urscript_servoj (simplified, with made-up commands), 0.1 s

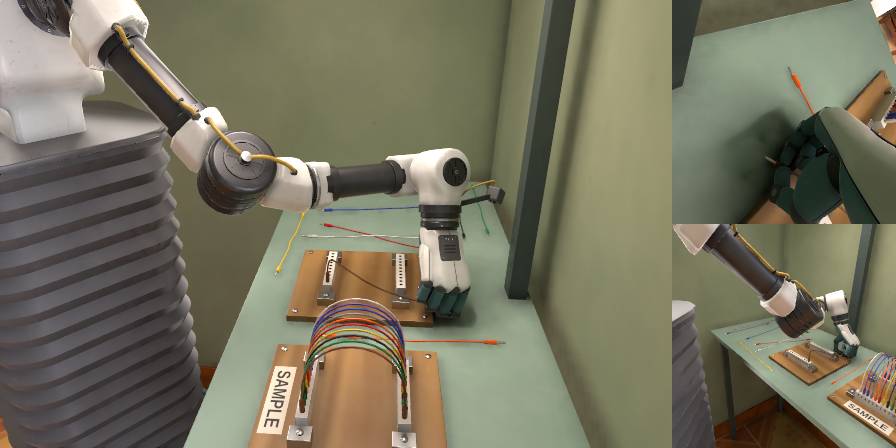R joints 13 44 67 23 -97 100, 324 -609 -10, -1 29 -96, -48 -84 -25, 0, tips 18 36 107, 19 54 108, 6 43 74, -10 40 66, -21 39 60. Torso joints 366. Base. Camera -320 -1043 513, 63 65 -44, 72 -70 -1
servoj([0.2258, 0.7651, 1.1691, 0.3951, -1.6957, 1.7417])
rq_move(255)
set_thumb([0.018, 0.036, 0.107])
set_index([0.019, 0.054, 0.108])
set_middle([0.006, 0.043, 0.074])
set_ring([-0.010, 0.040, 0.066])
set_little([-0.021, 0.039, 0.060])
set_torso([0.366])
set_base([0.000, 0.000, 0.0000])

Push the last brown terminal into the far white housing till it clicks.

rq_move(254)
set_thumb([0.018, 0.039, 0.104])
set_index([0.020, 0.050, 0.106])
set_ring([-0.010, 0.041, 0.066])
set_little([-0.021, 0.040, 0.060])
set_base([0.000, 0.000, 0.0001])
